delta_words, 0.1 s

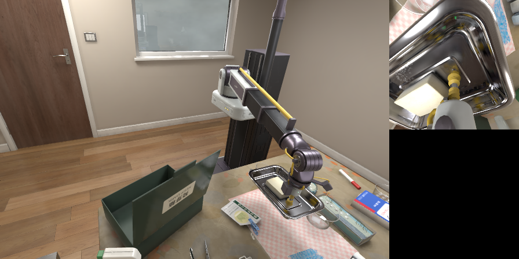R 373 563 490, 0 100 0, 6 0 -100, 0. Camera 1420, 3 49 87, 100 -5 0

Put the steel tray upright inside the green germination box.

R left 36 up 2 away 26 tipaway 1 cw 6
